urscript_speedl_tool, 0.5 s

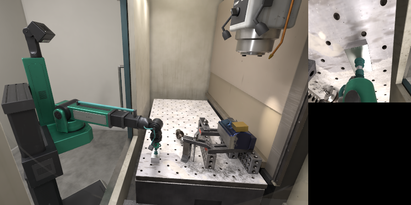R 16 618 770, 0 100 0, -100 0 8, 40. Camera 1556, 0 35 94, 100 -1 0

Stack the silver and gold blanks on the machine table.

speedl(in_tool([-0.001, 0.000, -0.019, 0.00, 0.00, 0.00]), a=5)
rq_move(0)
